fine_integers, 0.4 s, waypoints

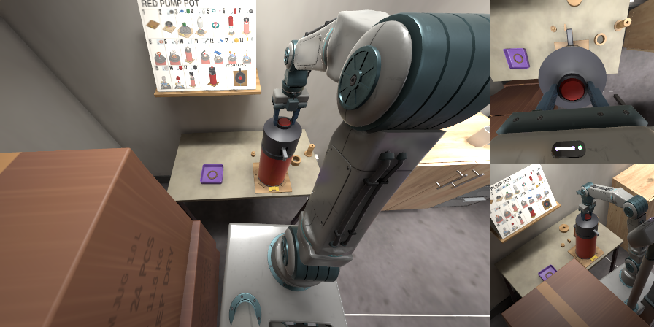R 498 23 1097, -1 0 -100, 10 -99 0, 58. Base. Head 2 54. Camera -4 153 1512, 58 2 -81, 4 -100 0
49799,2288,109747,-31332,-1636,101,5792,0,0,0,383,9477

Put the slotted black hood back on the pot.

49756,2295,108898,-31333,-1635,96,4629,4,-1,1,373,9473
